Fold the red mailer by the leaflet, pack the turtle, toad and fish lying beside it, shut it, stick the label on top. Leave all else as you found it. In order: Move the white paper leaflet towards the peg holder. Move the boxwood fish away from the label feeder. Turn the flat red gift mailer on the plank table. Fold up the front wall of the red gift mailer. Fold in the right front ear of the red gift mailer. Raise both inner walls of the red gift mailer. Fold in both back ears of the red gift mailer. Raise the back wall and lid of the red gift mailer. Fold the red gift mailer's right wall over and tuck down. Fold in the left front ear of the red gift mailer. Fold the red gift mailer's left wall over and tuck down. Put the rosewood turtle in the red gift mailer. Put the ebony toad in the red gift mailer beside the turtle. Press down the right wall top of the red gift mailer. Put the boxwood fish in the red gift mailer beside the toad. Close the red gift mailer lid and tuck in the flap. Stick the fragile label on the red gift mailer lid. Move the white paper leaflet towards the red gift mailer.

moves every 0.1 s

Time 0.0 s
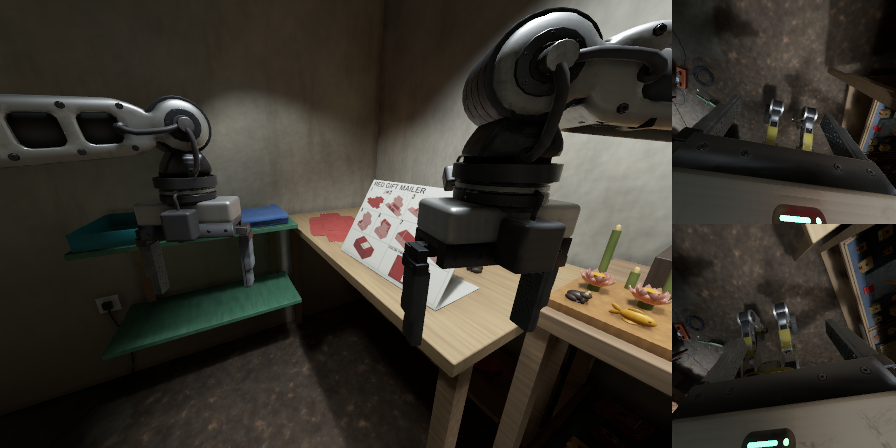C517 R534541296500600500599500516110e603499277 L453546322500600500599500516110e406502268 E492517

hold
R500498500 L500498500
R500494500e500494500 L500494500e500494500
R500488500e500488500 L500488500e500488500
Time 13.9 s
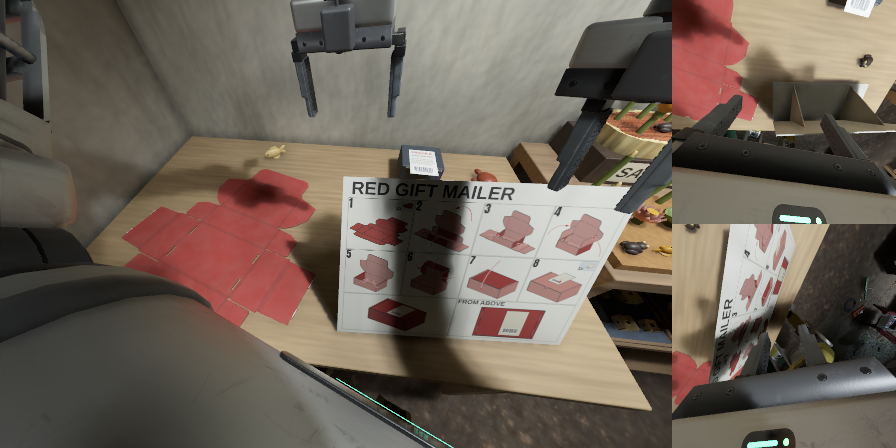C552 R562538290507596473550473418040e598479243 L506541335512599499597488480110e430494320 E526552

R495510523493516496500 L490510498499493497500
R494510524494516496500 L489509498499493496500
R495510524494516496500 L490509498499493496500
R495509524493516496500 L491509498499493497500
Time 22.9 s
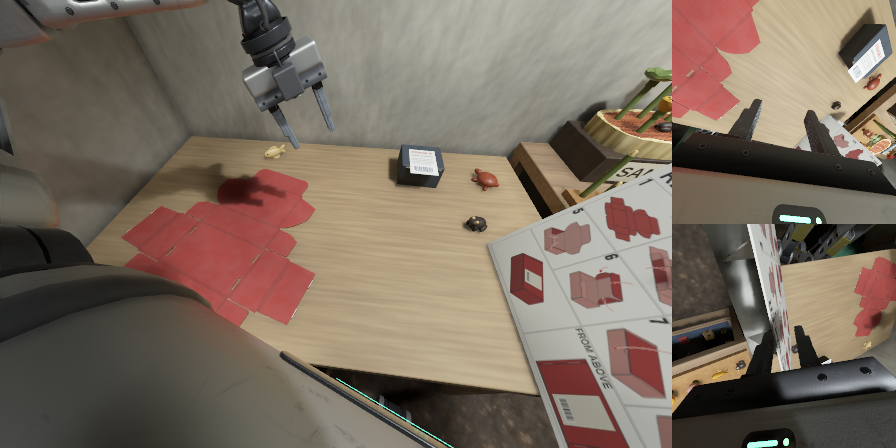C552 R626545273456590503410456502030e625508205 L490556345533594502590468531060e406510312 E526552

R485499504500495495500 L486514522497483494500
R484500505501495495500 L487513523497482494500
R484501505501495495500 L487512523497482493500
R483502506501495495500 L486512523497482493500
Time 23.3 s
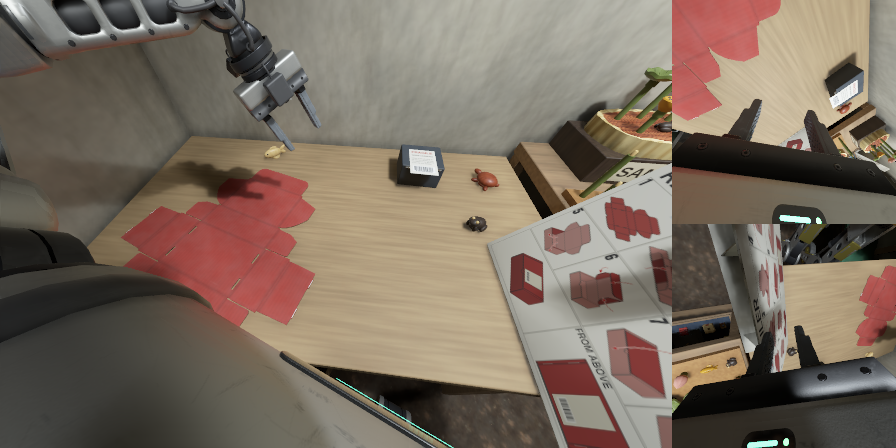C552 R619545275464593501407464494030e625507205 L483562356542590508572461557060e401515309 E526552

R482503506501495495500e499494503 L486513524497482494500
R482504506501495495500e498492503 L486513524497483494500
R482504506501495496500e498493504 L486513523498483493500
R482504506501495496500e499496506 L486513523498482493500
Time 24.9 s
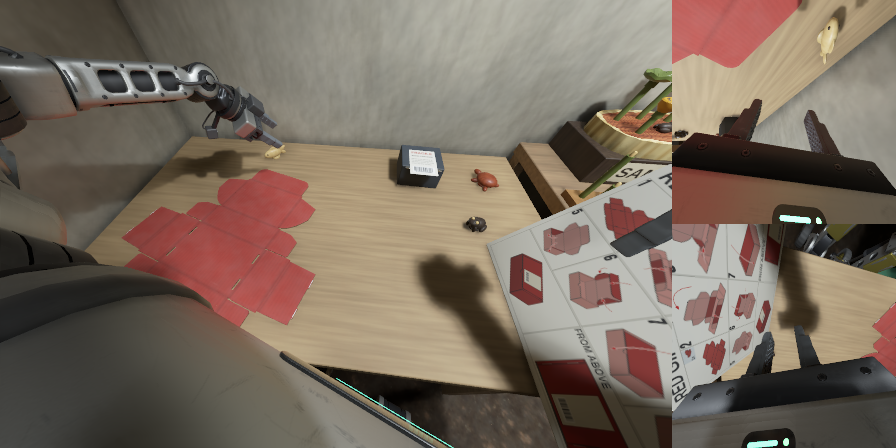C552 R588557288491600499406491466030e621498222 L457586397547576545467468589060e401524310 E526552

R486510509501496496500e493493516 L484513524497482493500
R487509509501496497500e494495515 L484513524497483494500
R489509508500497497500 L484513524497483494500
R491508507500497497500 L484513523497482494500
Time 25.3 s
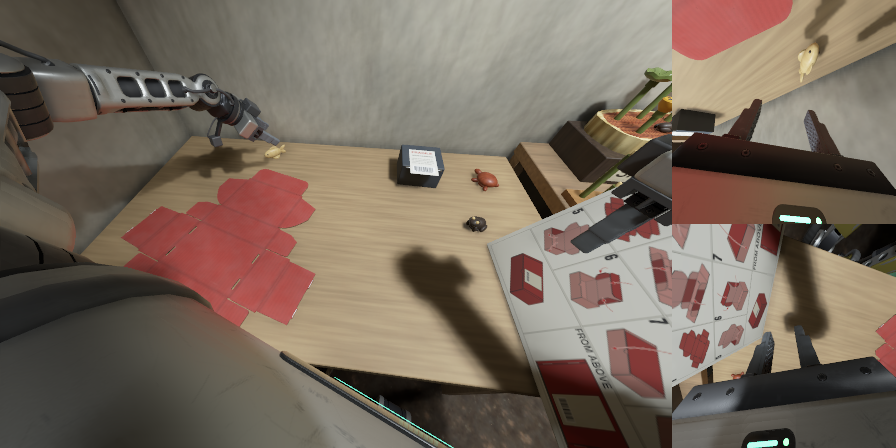C552 R583561291497600499408497461030e618496228 L450591407542573554442476578060e405526314 E526552

R491507506501497498500 L485512522498483494500
R492506505501498498500 L487510519498486495500
R494505504 L490508514498489496500
R496503503500499499500 L494505508499494498500
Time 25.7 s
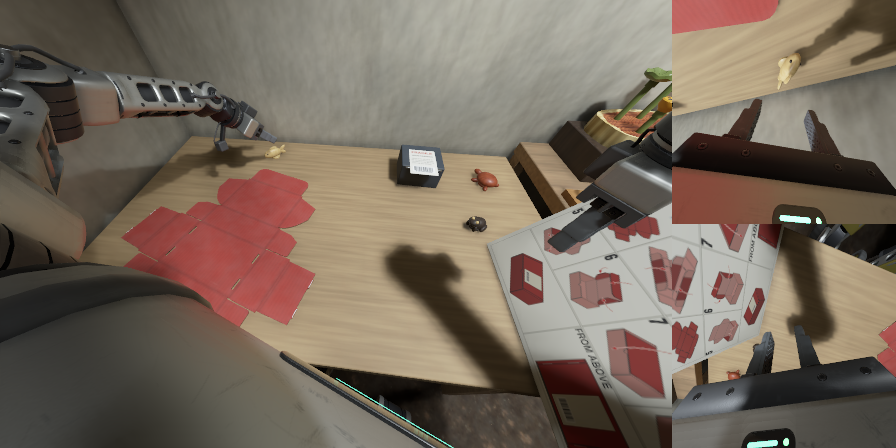C552 R579563294500600500409500458030e616495233 L445596415535572559425484564060e410529318 E526552

hold
hold
hold
hold
L499513502500501500500
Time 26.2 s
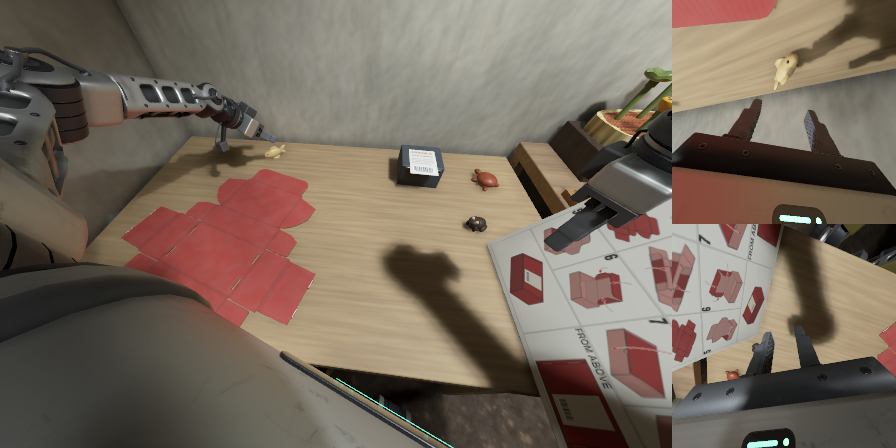C552 R579564294500600500409500458030e616495233 L444596416535572560424485563060e410529318 E526552

L500525504500502500500
L501532505500502500500
L502530506500502500500
L503527505
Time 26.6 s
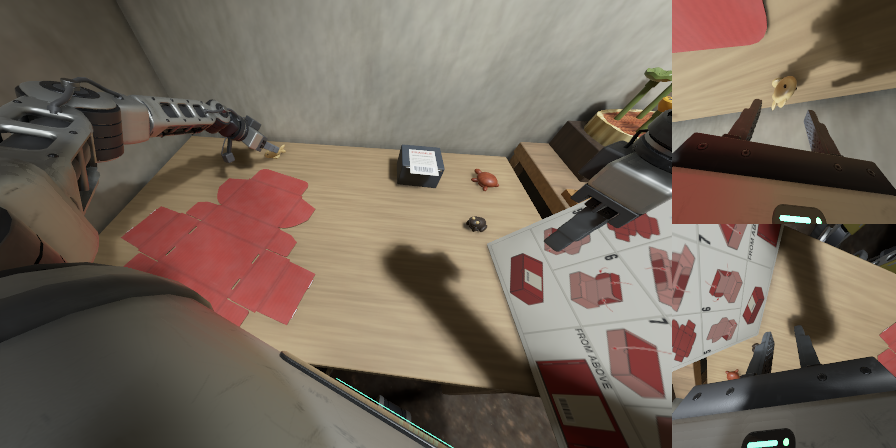C552 R579564294500600500409500458030e616495233 L444608418537572559426485565060e416539321 E526552

L503521505
L501512503
L500504501
hold
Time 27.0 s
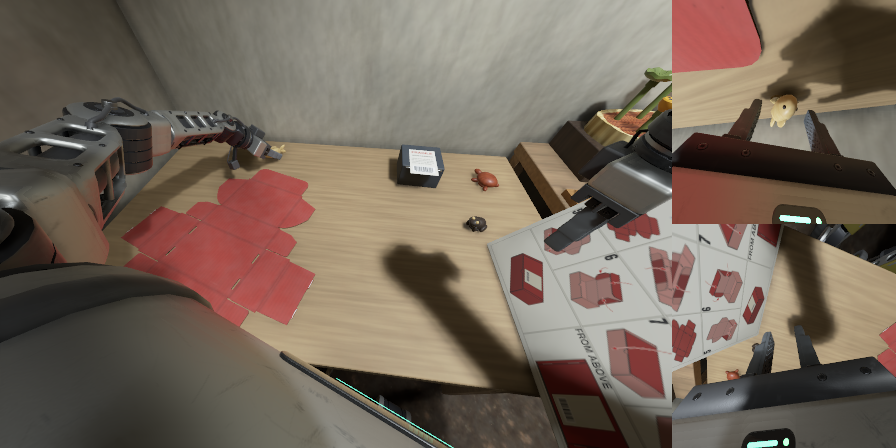C552 R579564294500600500409500458030e616495233 L445614419537572559426485565060e420544322 E526552

hold
L500500500500500500460
L500500500500500500460
L500500500500500500460
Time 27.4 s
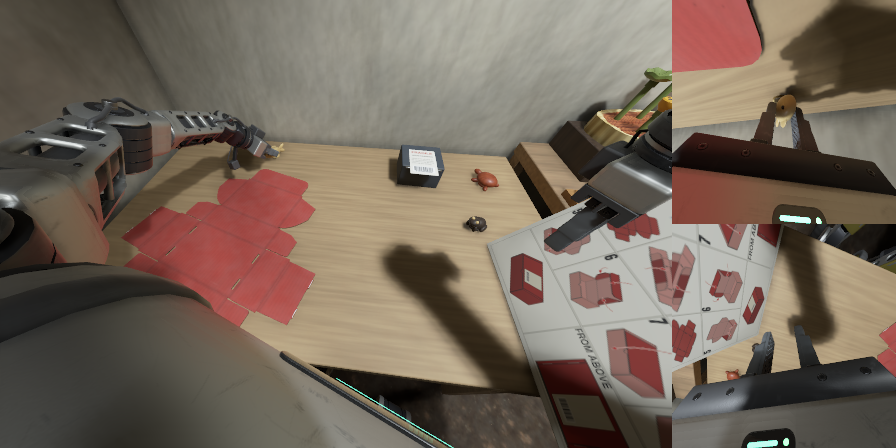C552 R579564294500600500409500458030e616495233 L445614419537572559426485565022e420544322 E526552

L500500500500500500490
L500500500500500500490
L500499500500500500490
hold
hold
L500500500
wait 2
L500486500
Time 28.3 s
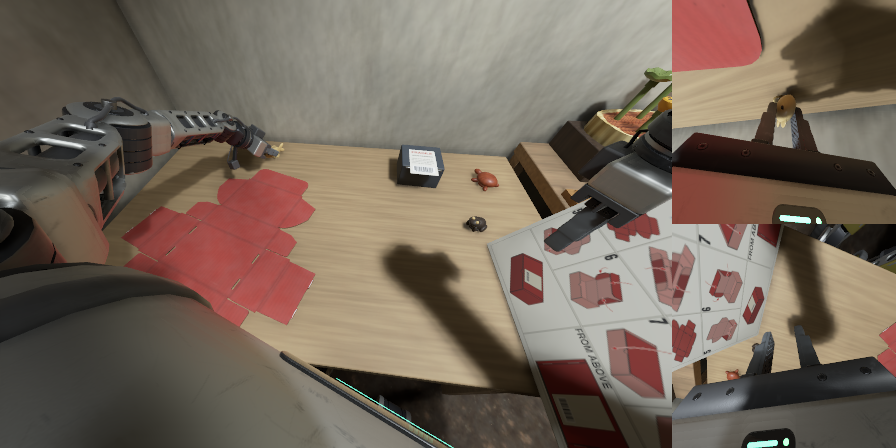C552 R579564294500600500409500458030e616495233 L445614419537572559426485565021e420544322 E526552

L503472499
L515469493
L528475486500502500500e489468497
L538486481500503500500
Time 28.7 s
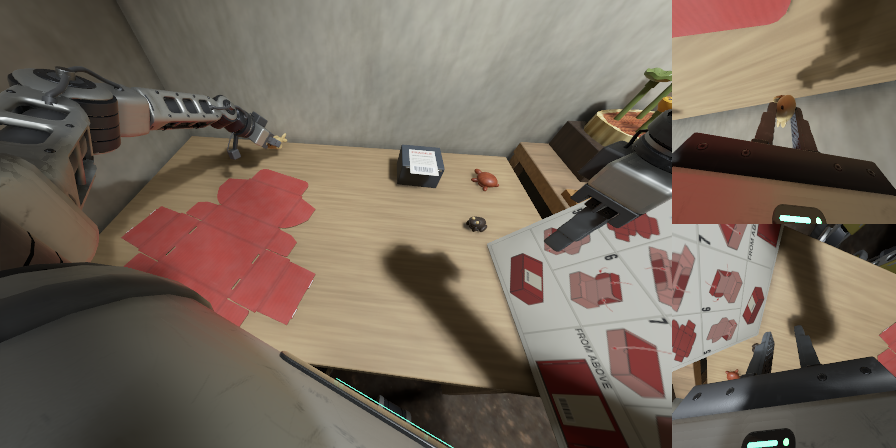C552 R579564294500600500409500458030e616495233 L452603417537572559426484566021e415532321 E526552

L543495479e503480503
L547500478500502500500e510483505
L548500478500503500500e514484507
L547500478499503500500e516486507
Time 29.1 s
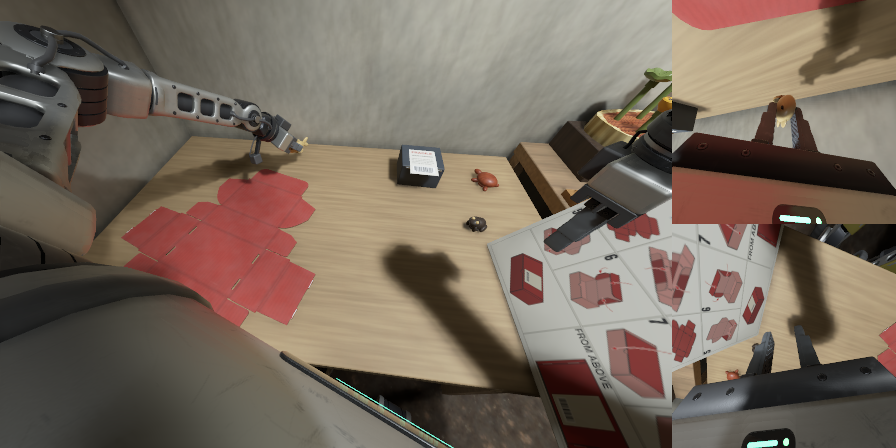C552 R579564294500600500409500458030e616495233 L471601407539572557429484569021e419524323 E526552

R500499500 L545500478499503500500e515493507
L545501478e509504504
L546500478500502499500e505515503
L546499479500503499500e509516505
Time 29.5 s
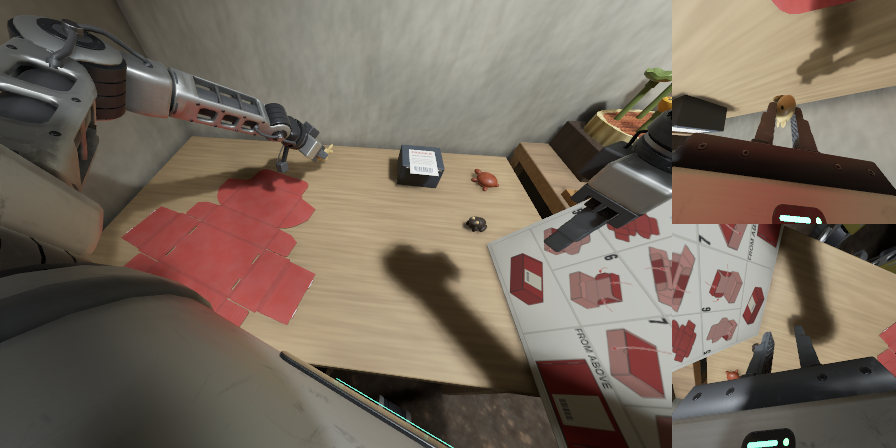C552 R579564294500600500409500458030e616495233 L492602398542572555432485572021e423525325 E526552

L546499479500503500500e515510507
Re500501501 L547500478501502500500e521507507
L547500478501502500500
L546500478500503500500
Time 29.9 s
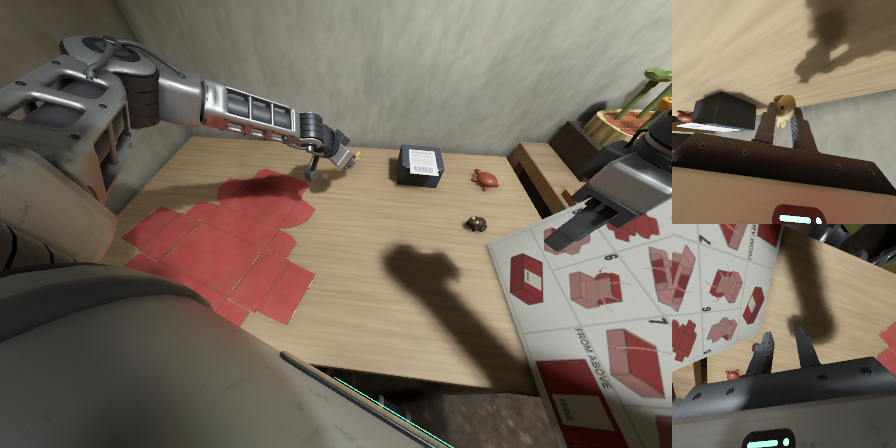C552 R579563294500600500409500458030e616495233 L512602389544572554435484574021e432529328 E526552

L545502479500503500500
L536513482e528511505
L525524488500501500500
L512528494
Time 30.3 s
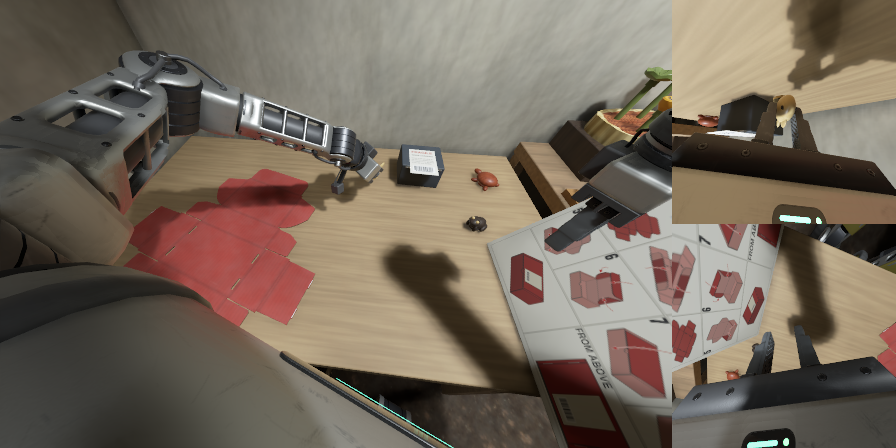C552 R579563294500600500409500458030e616495233 L528606381545572552437484576021e443534331 E526552

L503525498
L500515500
L500505500
hold
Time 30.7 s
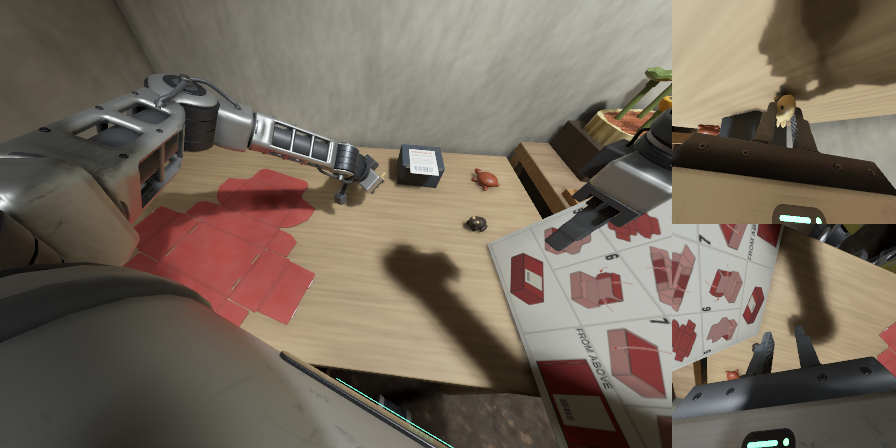C552 R579563294500600500409500458030e616495233 L529614381545572552437484576021e445539330 E526552

hold
hold
L500500500500500500514
hold
hold
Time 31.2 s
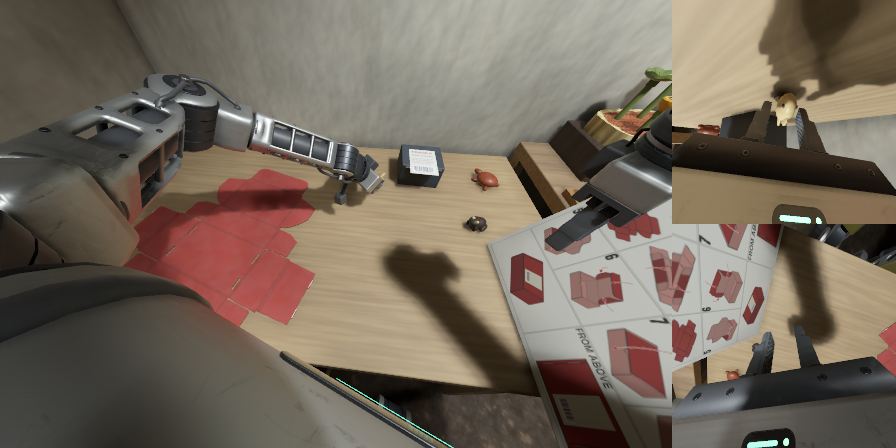C552 R579563294500600500409500458030e616495233 L529614381545572552437484576035e445539330 E526552

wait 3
L500499500
L499489500
L499476499
L499465499e491476501
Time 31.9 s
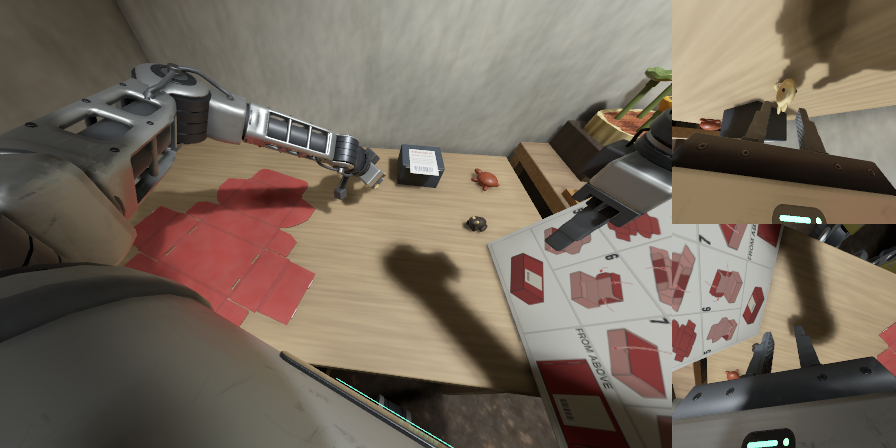C552 R579563294500600500409500458030e616495233 L529607381545572552437484576035e444536330 E526552

L498462499e492474501
L499474499e494482500
hold
hold
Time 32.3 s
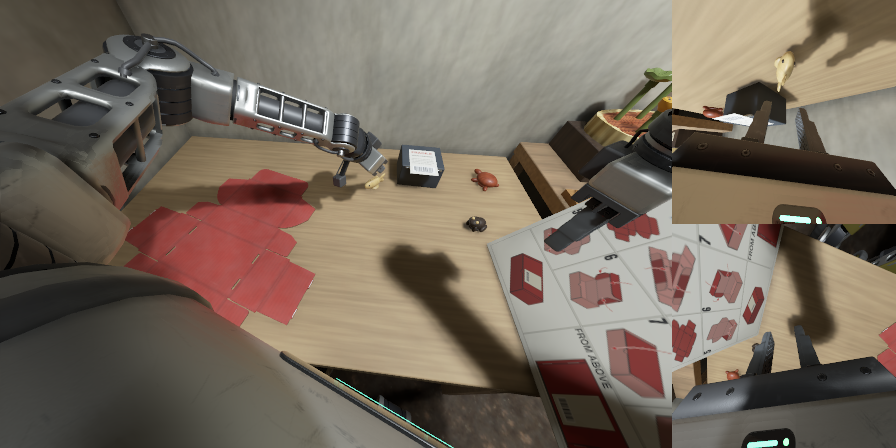C552 R579563294500600500409500458030e616495233 L528598380545572552437484576035e441529331 E526552

hold
hold
B500500506
B500500516
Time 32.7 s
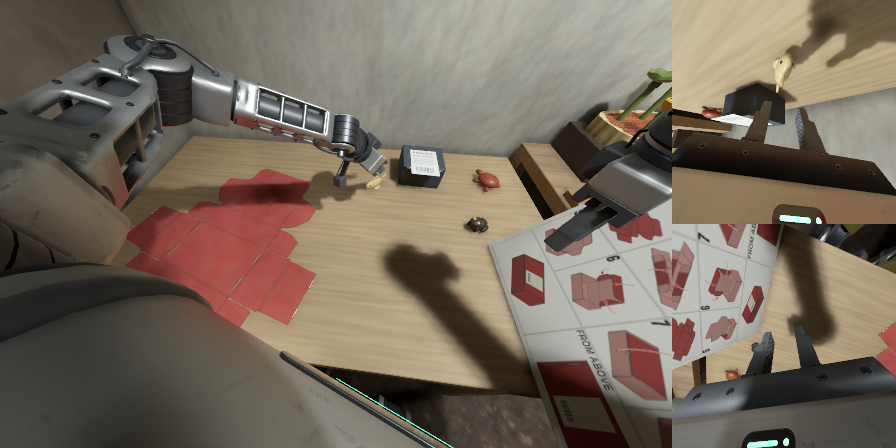C552 R579563294500600500409500458030e616495233 L529598380545572552437484576035e442529331 E526552

B499500529
L499500500 B499500541
L498500500 B499500551
R499500501 B498500559
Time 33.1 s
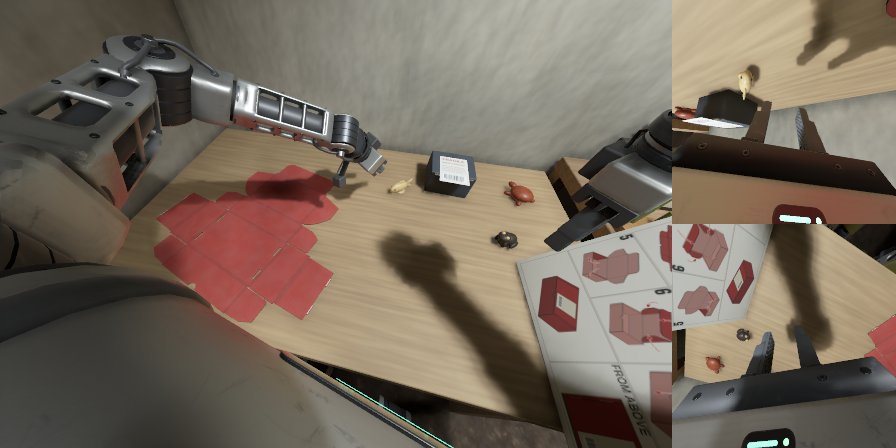C552 R579563294500600500409500458030e616495231 L528598380545572552437484576035e443529332 E526552

B498500567
L499499500 B498500572
B498500575
B498500576
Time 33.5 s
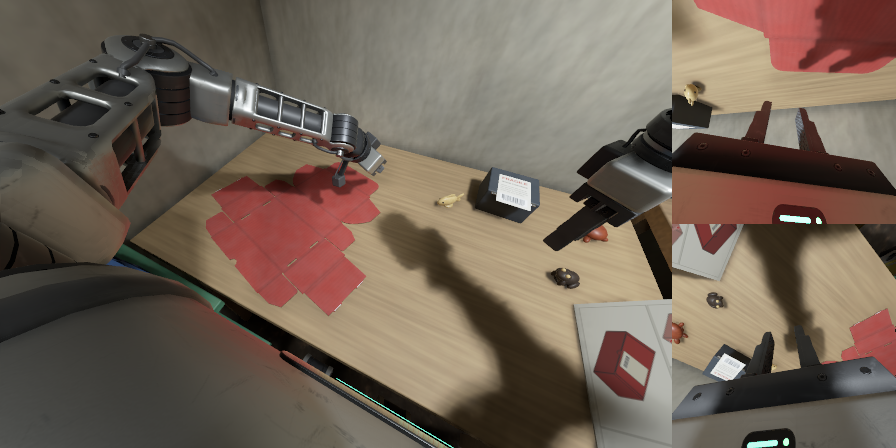C552 R579564294500600500409500458030e616495230 L528598380545572552437484576035e444529332 E526552

B498500576
B498500573
B498500567
B499499560
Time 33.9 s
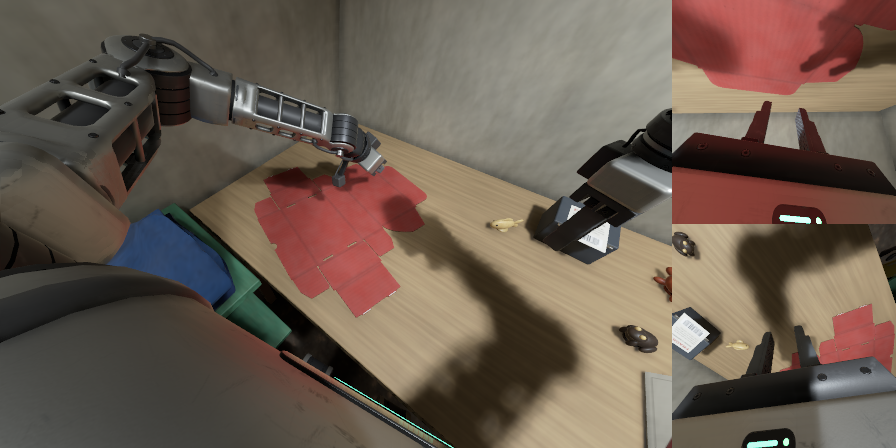C552 R579563294500600500409500458030e616495231 L528598380546572552437484576035e443529332 E526552

B499499551
B499500541
L501500499 B499500530
B500500518
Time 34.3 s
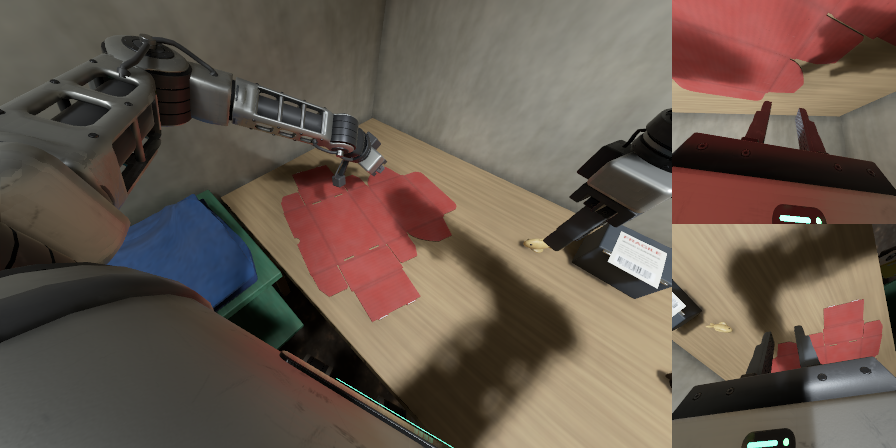C552 R579563294500600500409500458030e616495234 L528598380546572552437484576035e441529330 E526552

R501500499 L502500500
L502500500
hold
hold
hold
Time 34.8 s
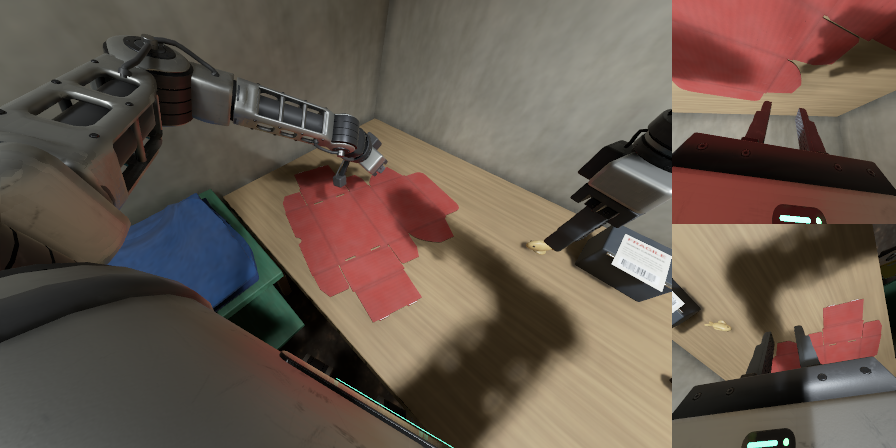C552 R579563294500600500409500458030e616495233 L529598380545572552437484576035e441529330 E526552

E496500
E479500
E455500
E438500
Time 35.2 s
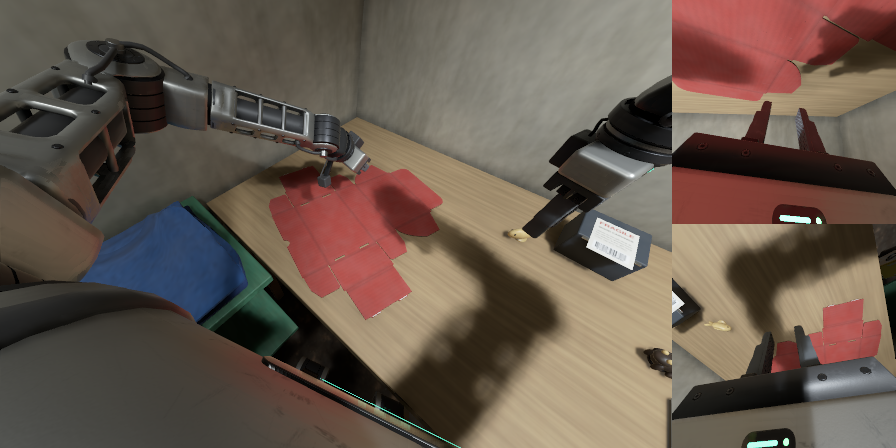C552 R571563302500600500415500448030e615495246 L512598382539572557429484569035e431529323 E520552

E442500
hold
hold
hold
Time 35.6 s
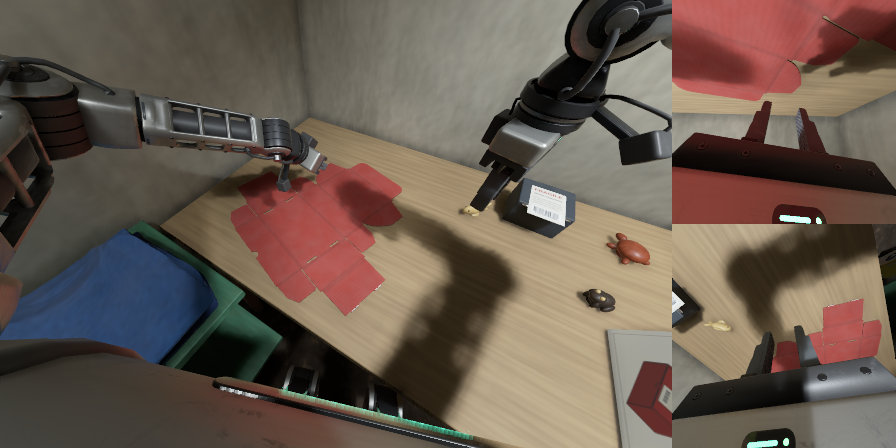C552 R559563312500600500424500435030e611495264 L487598382530572563419484556035e416529310 E510552

hold
hold
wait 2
R497504501500500500470 L495501498500505502465
R494508501 L490502496499510505500
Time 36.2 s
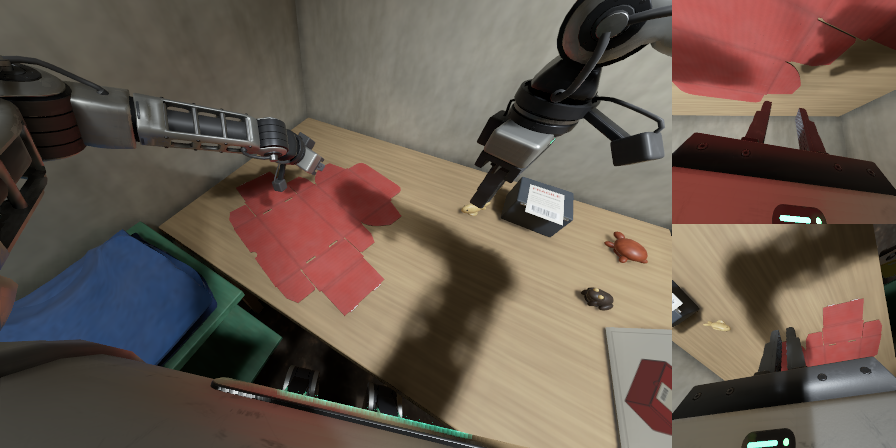C552 R558565313500600500424500434000e610495265 L485598381531573561422483560035e415528310 E510552

R492511502 L485503494498513506500
R491512502 L483504493498515507500
R489514503 L482504493498516508500
R487515503 L481504493498516509500e491495495
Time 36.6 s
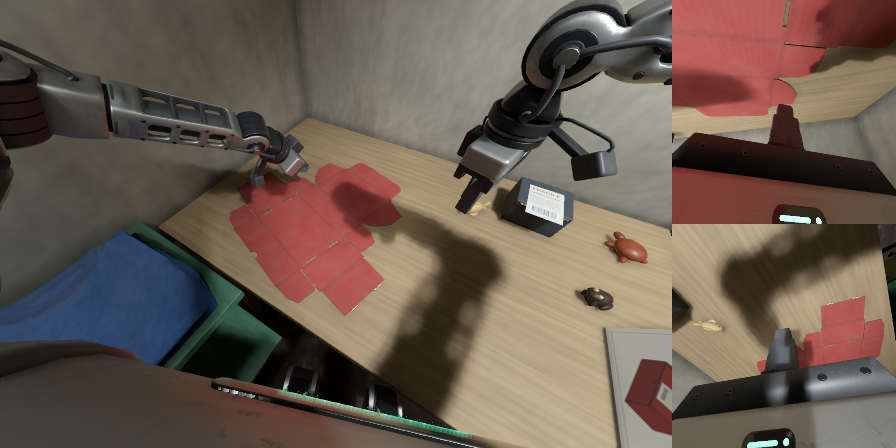C552 R553570314500600500425500434000e608497269 L478600378535578551440477576000e412523308 E510552

R487517503 L481504493498517509500e489500494
R486517503 L481505492498517509500
R486517503 L481504492498517508500
R487517503 L480505492497517509500
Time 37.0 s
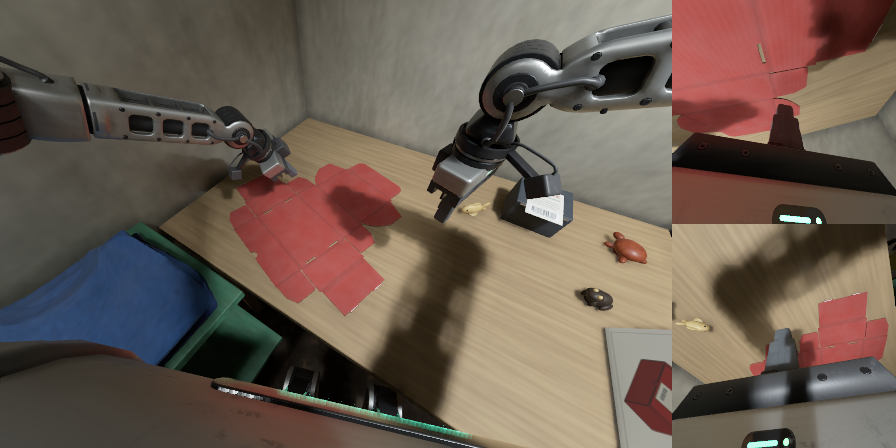C552 R547578315500600500425500434000e603499275 L469602375536584540464473589000e407524305 E510552

R486517503 L480505493498517509500
R486517504 L481505492498517508500
R486518504 L480505492498517508500
R486518503 L480504493498517509500
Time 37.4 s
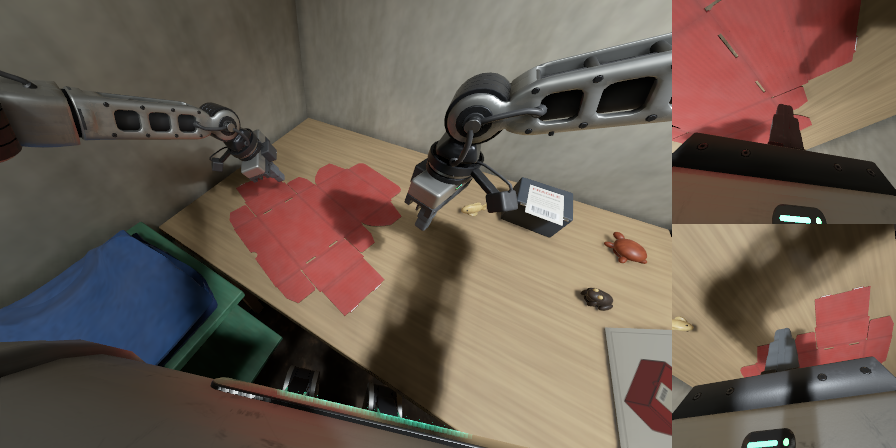C552 R541586316500600500425500434000e598502281 L461604371533590528491474596000e403526303 E510552

R487517503 L480504493498517509500
R487517503 L480504493498517509500
R486517503 L479504492498517508500
R486517503500499500500e485507511 L479504493498516508500
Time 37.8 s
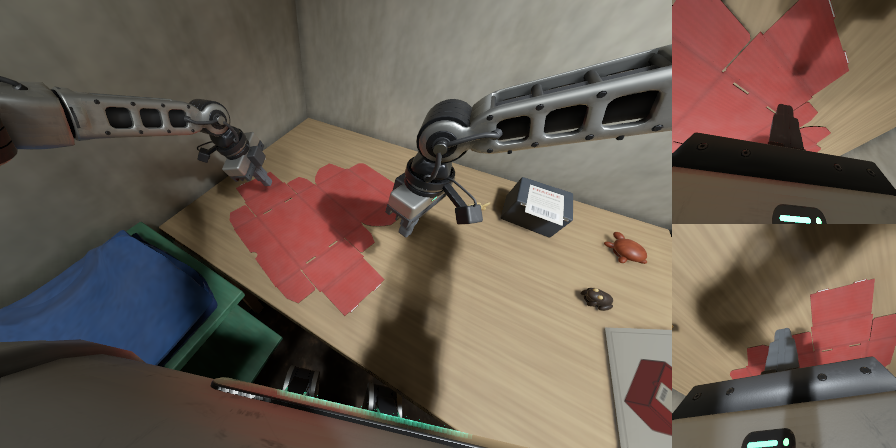C552 R535593317500600500425500434000e593506286 L451606368527595517518477596000e402526301 E510552

R486517503e485507510 L479504493498516509500
R487517503 L480504493498517509500
R487517503 L480504493498517509500
R487517503 L479504494498516508500
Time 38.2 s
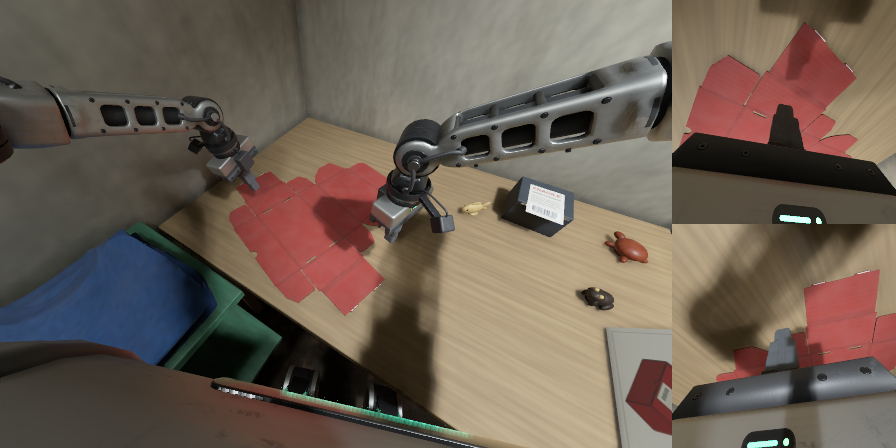C552 R529600319500600500425500434000e586510290 L443607365518598509544484588000e401526301 E510552

R487516503 L478504494498516508500
R488515503 L478504493497516509500e501496500
R490513503 L479503493498516509500e501495501
R491511502 L481503494498516508500
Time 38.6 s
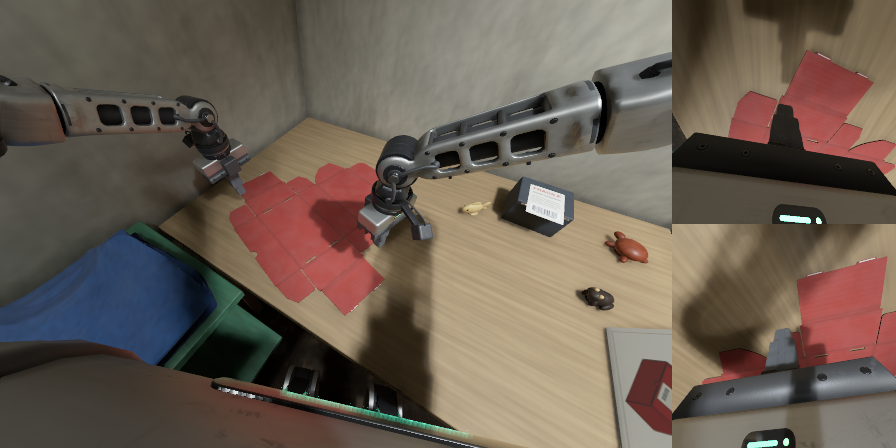C552 R524607320500600500425500434000e581514294 L433609362506600502566494575000e401525301 E510552

R492510501 L483503495498513507500
R494508502 L486502497499510505500
R497504501 L493501498499505503500
R499501500
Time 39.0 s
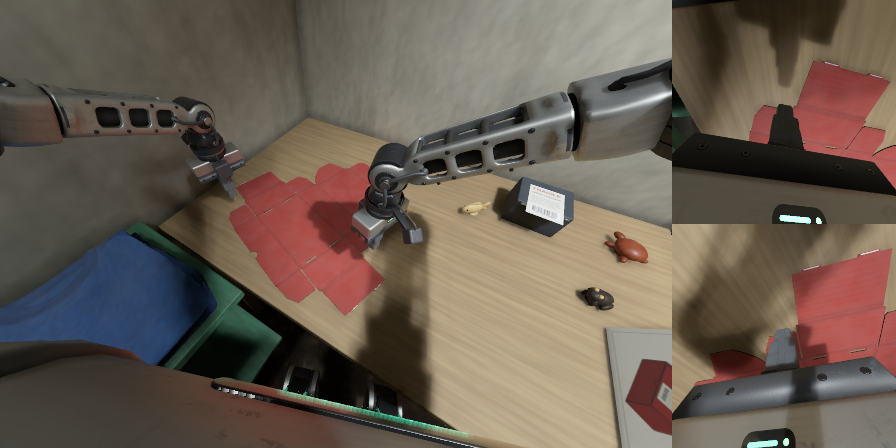C552 R522610320500600500425500434000e578517295 L429609360500600500575500567000e401525301 E510552

L500500500500500500500
hold
hold
hold
R500506500 L500506500
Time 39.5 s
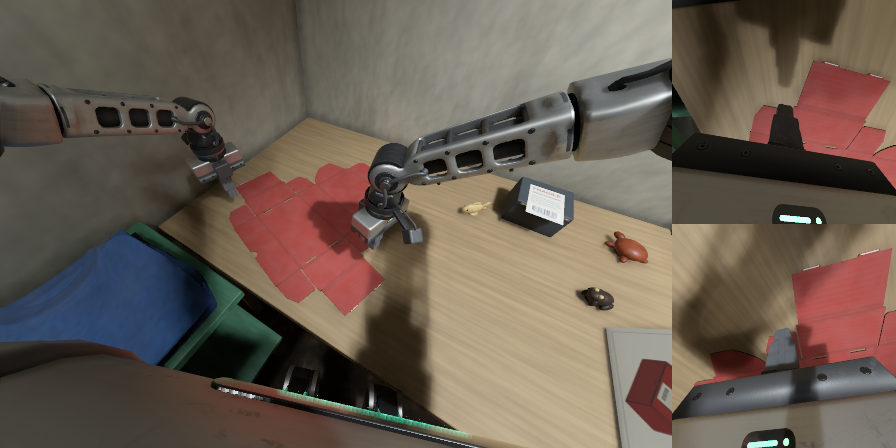C552 R522610320500600500425500434000e578517295 L429609361500600500575500567000e401525301 E510552

R499512500 L500512500
R499514500 L500514500
R500514499 L500514500
R500513499 L500513500
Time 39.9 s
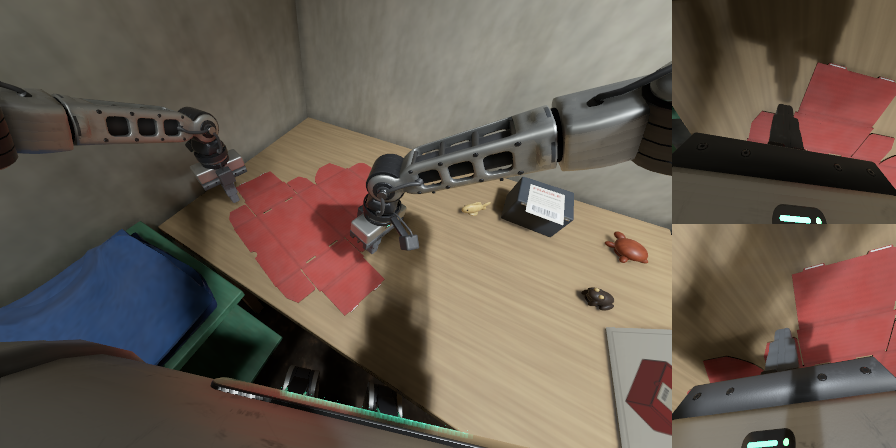C552 R522615320500600500425500434000e577520296 L429615360500600500575500567000e402528302 E510552

R500512500 L500511500
R500507500 L500507500
hold
hold
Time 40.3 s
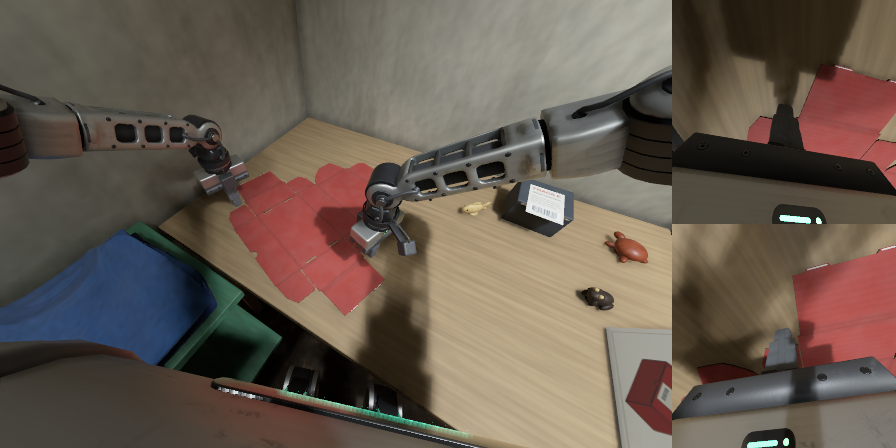C552 R522618320500600500425500434000e576522296 L429618360500600500575500567000e403529302 E510552

hold
R500502500 L499502500
R500503500 L499504500
R500503500 L500503500
hold
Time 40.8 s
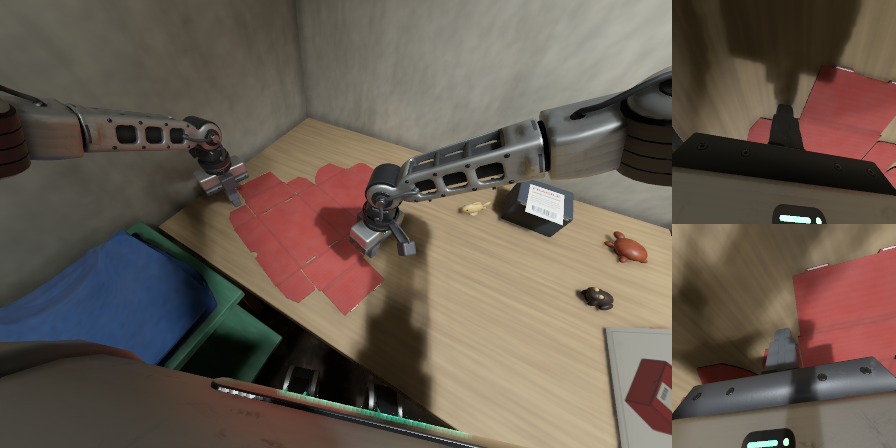C552 R522619320500600500425500434000e576523296 L428619361500600500575500567000e403530302 E510552

hold
R496502500 L504501500
R493501501 L507500499
R490501501 L509500499
R492501501 L507500500
